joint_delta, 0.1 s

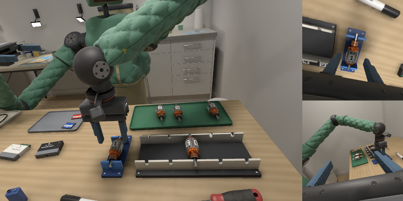R joints 46 31 -18 119 -66 67 -23, 650 -77 1095, -8 99 -7, 99 7 -7, 110. L joints -54 142 44 96 117 -67 47, 828 270 876, 0 0 -100, 9 -100 0, 59. Torso joints 480. Camera 1172 467 1184, -86 -19 -47, -16 98 -10

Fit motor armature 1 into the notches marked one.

L498500499500499503500500
